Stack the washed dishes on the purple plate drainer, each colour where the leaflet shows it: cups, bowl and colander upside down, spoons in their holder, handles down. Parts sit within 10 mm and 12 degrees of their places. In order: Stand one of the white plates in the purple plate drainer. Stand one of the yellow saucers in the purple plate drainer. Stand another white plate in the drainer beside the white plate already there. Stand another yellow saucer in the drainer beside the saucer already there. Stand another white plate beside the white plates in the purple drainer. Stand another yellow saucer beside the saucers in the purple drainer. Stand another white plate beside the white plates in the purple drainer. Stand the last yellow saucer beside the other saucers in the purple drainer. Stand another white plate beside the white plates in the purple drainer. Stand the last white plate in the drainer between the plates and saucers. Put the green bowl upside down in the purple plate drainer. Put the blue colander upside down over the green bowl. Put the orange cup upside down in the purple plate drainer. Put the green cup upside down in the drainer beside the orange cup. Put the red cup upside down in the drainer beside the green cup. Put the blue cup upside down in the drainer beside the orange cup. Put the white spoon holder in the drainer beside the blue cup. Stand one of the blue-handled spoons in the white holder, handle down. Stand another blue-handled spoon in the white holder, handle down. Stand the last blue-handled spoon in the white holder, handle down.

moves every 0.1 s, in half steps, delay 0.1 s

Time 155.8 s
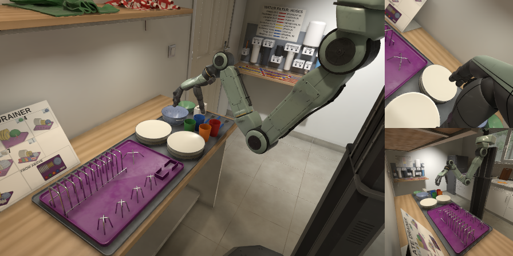C531 R508621493500600500408500538115t519487648i527625649m505626650r484626645e579623438

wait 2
Ri501500500m501500500r500488501
Ri502500500m502500500r500451492
Ri503500500m502500500r502430465
Rm502500500r503440438
Rr504472444
Rr501494469
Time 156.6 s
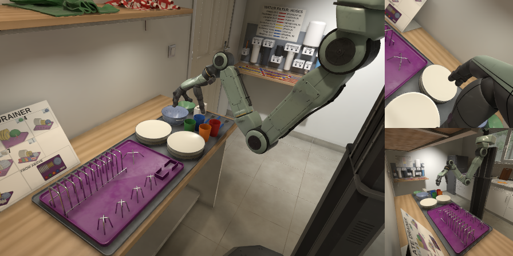C531 R508621493500600500408500538115t519487648i530625649m507626650r485554611e579623438

hold
Ri500499500
R507500507498502500500t500504501i500494501m500496500
R519502518498508498500t500507501i500491501m500493500
R539504539497516495500t500510501i500489500m500490500
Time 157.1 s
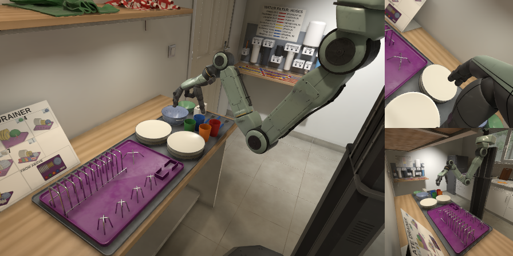C531 R509621493500600500408500539115t519488648i530623650m508625650r486548580e580623439

R558506557493524493500t500510500i500489500m500489500
R573506572491530492500t500510500i500490500m500489500
R584506580492534490500t500510500i500490500m500489500
R589506583494538491500t500511500i500489500m500489500
R591506584495538493500t500511500i500489500m500489500
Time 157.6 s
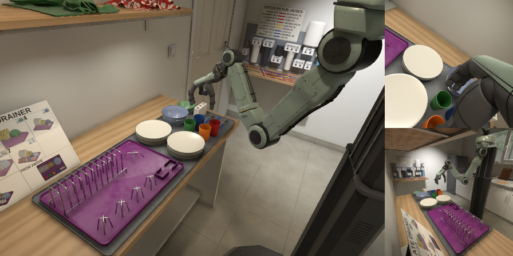C531 R526623509506600492420509560084t520503649i530605650m508608650r486548580e583621446

R589504583497536493500t500511500i500489500m500489500
R589504583497536493500t500510500i500489500m500489500
R591506584499538496500t500510500i500495500m500489500
R589506583503538496500t500509500i500495500m500495500
R586504579505534497500t500502500m500496500
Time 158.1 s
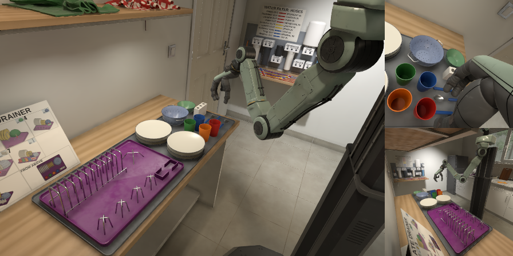C531 R552624532506599485447516584051t520520649i530589650m508591650r486548580e590618455

R579502573505530497500t500503500
R564502556505524497500i500498500m500497500r500500499
R541502537504516499500t500507499i500497499m500496499r500500497
R522502521502508498500t499500500i501500500m501500500r500500499
Rt500499500m500501500r500500501
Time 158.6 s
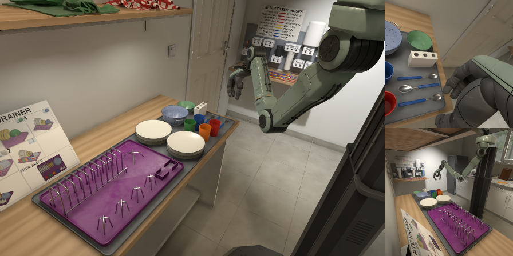C531 R571626549503599486471515594041t520526649i530585650m508586650r486548579e596615462

R500498500t500498500
Ri500501500m500501500
hold
B498500504
B493500513
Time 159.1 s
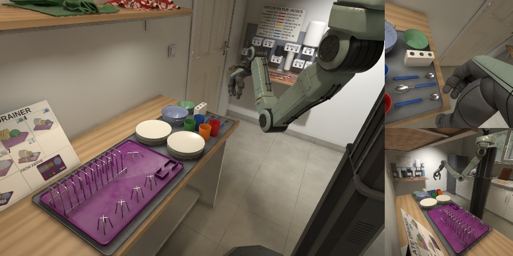C531 R572625550504599486472514595042t519526648i531586650m508587650r486548580e596615462

B487500525
R501498496 B482499537
B477499546
R498498498 B473499552
B470499556
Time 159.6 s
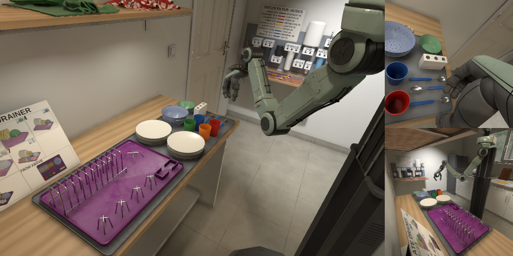C531 R563625541506599487462514591042t519526648i531586650m508587650r486548580e597615456

R500500500 B470498558
B471498557
B473499551
B477499543
B482499535
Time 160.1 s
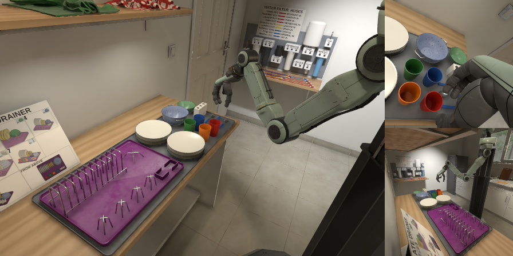C531 R550625519508599488443514581042t519526648i531586650m508587650r486548580e601615444

R500502502 B488499524
R500502502 B494500511
R500500502 B502500505
R500500502 B511500510
B520500522
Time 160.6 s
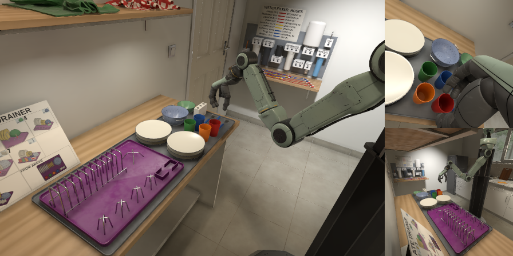C531 R546625511509599489437514576042t519526648i531586650m508587650r486548580e603615440

R493502496 B529501533
B537501542
B544502548
B549502554
R496500497 B553503557
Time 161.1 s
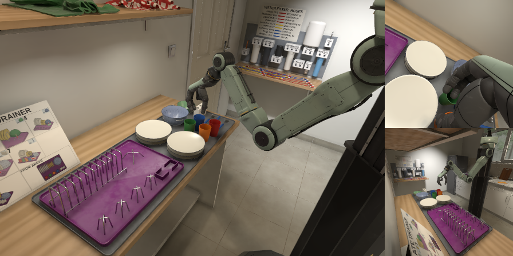C531 R514625495510599490427514567042t519526648i531586650m508587650r486548580e580615432

B556503561
B557503562
B556503561
B554503559
B550503554
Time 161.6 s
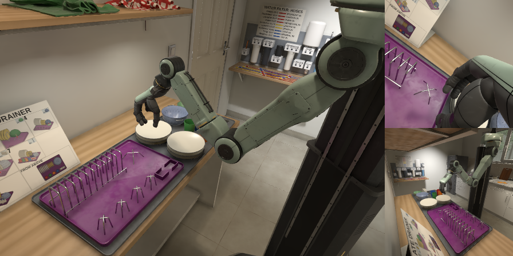C531 R463626455513599493413515548042t519526648i531586650m508587650r486548580e542615409

R504498501 B545502548
B539502540
R504498503500500502500 B531501533
B522501524
R505498505 B513501514
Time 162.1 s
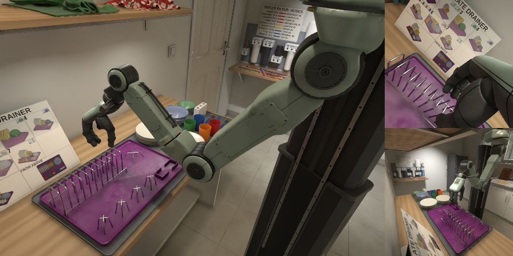C531 R432626418514599496406514532042t519526648i531586650m508587650r486548580e518615387

hold
R505498505 B500500494
B500500486
B500500477
R498502500 B500500469
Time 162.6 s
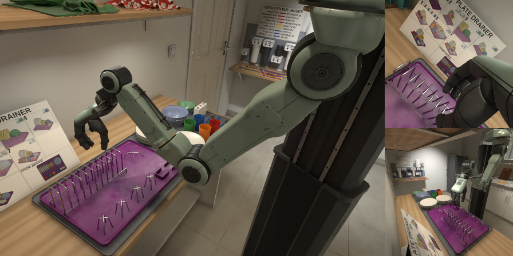C531 R430625416513599496406514531042t519526648i531586650m508587650r486548580e515615385

B500500462
R502500502 B500500456
B500500450
R502498502 B500500445
B500500440
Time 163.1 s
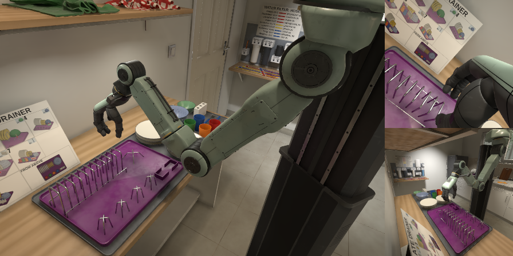C531 R438626439512599494412514545042t519526648i531586650m508587650r486548580e518615395

R500500500 B500500438
B500500437
B500500436
B500500436
B500500438
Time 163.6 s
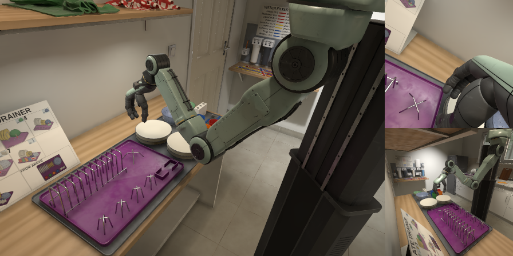C531 R458625472510599491426514565042t519526648i531586650m508587650r486548580e525615410

B500500441
B500500445
B500500450
B500500456
B500500463
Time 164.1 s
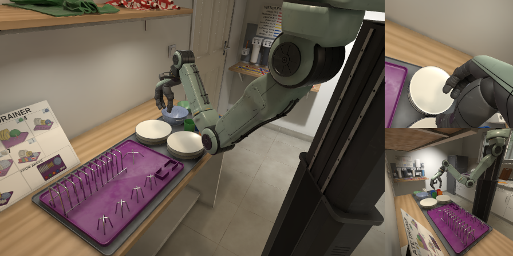C531 R484625497508599488442514580042t519526648i531586650m508587650r486548580e535615422

R498500498 B500500470
B500500478
B500500486
R498500498
hold
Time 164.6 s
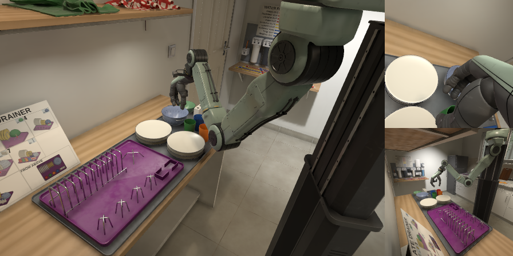C531 R497626507507599488451514586042t519526648i531586650m508587650r486548580e541615427

hold
hold
hold
hold
R500504500
R500518500e500518500
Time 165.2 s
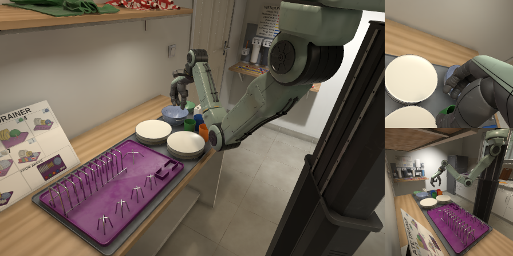C531 R497626507507599488451514586042t519526648i531586650m508587650r486548580e541615426

R500534500e500536500
R500544500e500544500
R500544500e500542498
R500538500e500540500
R500524500e499530504
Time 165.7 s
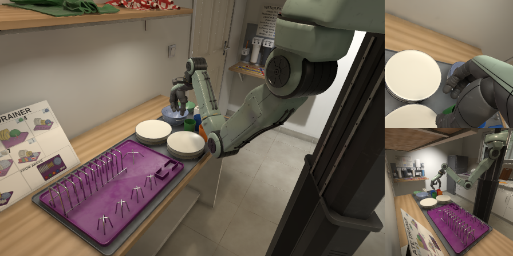C531 R497635507507599488451514586042t519526648i531586650m508587650r486548580e541624426

hold
hold
hold
hold
hold
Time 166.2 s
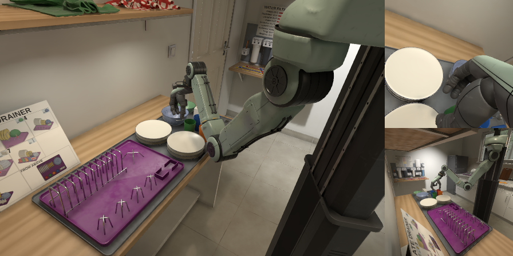C531 R497638507507599488451514586042t519526648i531586650m508587650r486548580e541627427

R502514502
R503528505500502500500
R505534505
R505530505
R502518502
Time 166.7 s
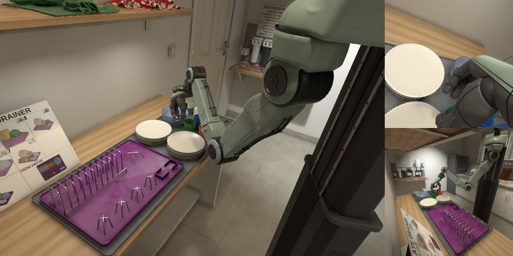C531 R498644508507599488451514586042t519526648i531586650m508587650r486548580e542629425

R500506500
hold
hold
R500510500
R500522500498502500500
R500540500
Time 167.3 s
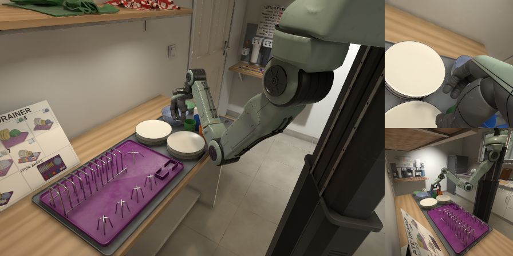C531 R498646508507599488451514586042t519526648i531586650m508587650r486548580e542630424

R500552500498500498500
R500554500498500498500
R500550500498500498500
R500542498
R502528498500500500500
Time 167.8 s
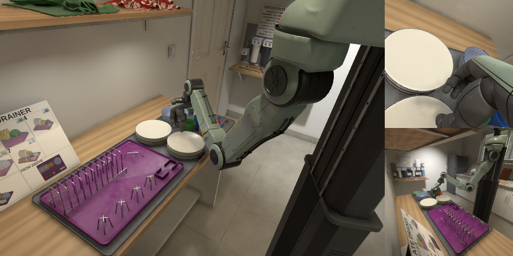C531 R498660508509599485452517586042t519526648i531586650m508587650r486548580e544632420

R503518495
R506510489498500500500
R510506482496500499500
R513506478495500497500
R515506475491500494500
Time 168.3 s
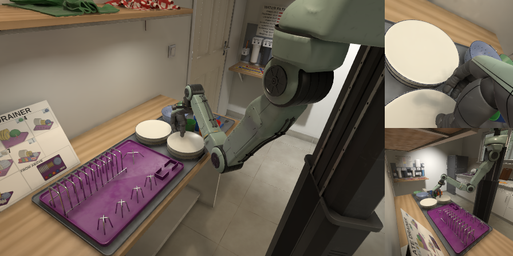C531 R499665506509598484452519586042t519526648i531587650m508587650r486548580e545633418

R516506473487500493500
R517506469486500491500m500499500
R517504469486500491500
R516502471487500493500
R516502473487500493500m500498500
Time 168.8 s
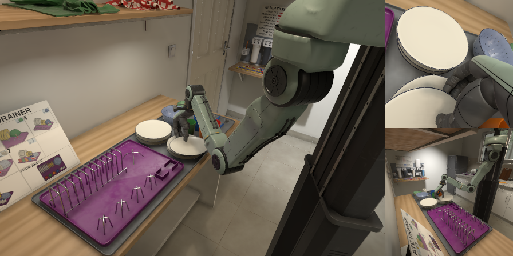C531 R504666497515595473454531583043t519526648i531587650m508588650r486548580e545634417

R513502478489500494500
R507500485493500496500
R500498498496500497500
R494496509
R488492520
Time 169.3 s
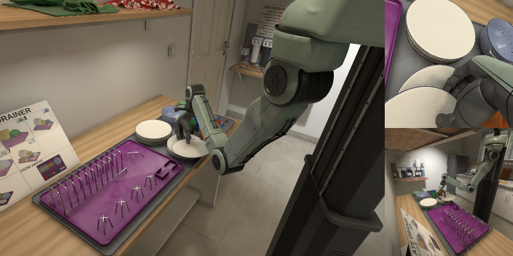C531 R507666492519592465456540580042t519526648i531587650m508586650r486548580e545634417

R484484527502500502500
R487470526507500506500m500501500
R492454519513498509500
R511448498512490513500
R533450476509480516500
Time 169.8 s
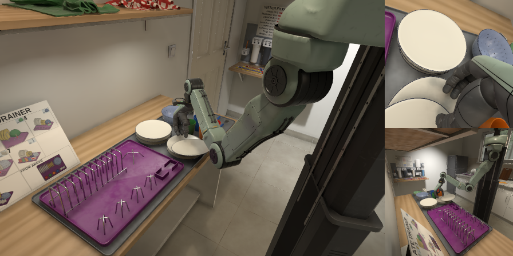C531 R503660499516594470454534582042t519526648i531587650m508587650r486548580e543631421

R562462453505464524500
R586474436504450529500
R594484431510450531500
R589488432516456532500
R581488435520462531500
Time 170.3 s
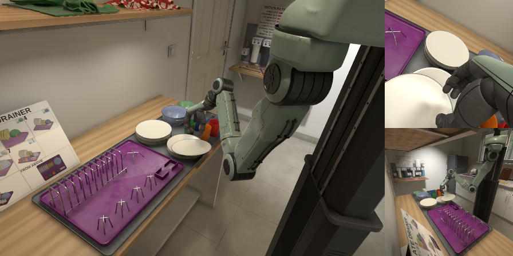C531 R520650486502599483422512562042t519526648i531587650m508587650r486548580e557638410

R571488441523472529500
R566488446525478528500
R559488451526484524500
R545490460521490518500
R530492473514494513500
